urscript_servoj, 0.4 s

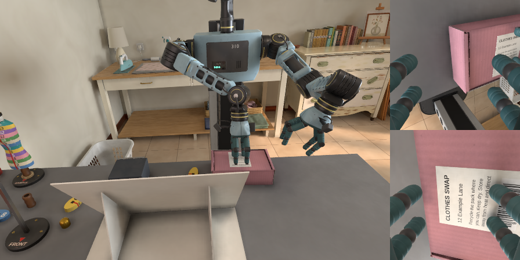R joints 98 0 -118 69 92 -60 -111, 560 34 850, 29 1 -96, -96 -4 -29, 63, tips 19 -39 131, 19 40 131, -19 42 131, -19 -40 131. L joints 56 23 -23 63 62 -107 104, 583 212 918, -2 -44 -90, -5 -90 44, 70, tips 19 43 131, 19 -43 131, -19 -43 131, -19 43 131. Torso joints 658. Base. Camera 1250 -34 1332, -88 -11 -47, -9 99 -6
servoj([1.7066, 0.0000, -2.0622, 1.2023, 1.6008, -1.0433, -1.9443]) # right
rq_move(111) # right
set_thumb([0.019, -0.039, 0.131]) # right
set_index([0.019, 0.040, 0.131]) # right
set_middle([-0.019, 0.042, 0.131]) # right
set_ring([-0.019, -0.040, 0.131]) # right
servoj([0.9824, 0.4070, -0.4002, 1.0923, 1.0760, -1.8685, 1.8230]) # left
rq_move(95) # left
set_thumb([0.019, 0.043, 0.131]) # left
set_index([0.019, -0.043, 0.131]) # left
set_middle([-0.019, -0.043, 0.131]) # left
set_ring([-0.019, 0.043, 0.131]) # left
set_torso([0.658])
set_base([0.000, 0.000, 0.0000])

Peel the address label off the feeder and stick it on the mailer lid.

servoj([1.7837, 0.0486, -2.0674, 1.3080, 1.6016, -1.0452, -1.8898]) # right
rq_move(72) # right
set_thumb([0.019, -0.049, 0.131]) # right
set_index([0.019, 0.049, 0.132]) # right
set_middle([-0.019, 0.050, 0.131]) # right
set_ring([-0.019, -0.049, 0.131]) # right
servoj([0.9790, 0.4087, -0.3989, 1.0999, 1.0771, -1.8699, 1.8262]) # left
rq_move(94) # left
set_index([0.019, -0.044, 0.131]) # left
set_base([0.000, 0.000, -0.0002])
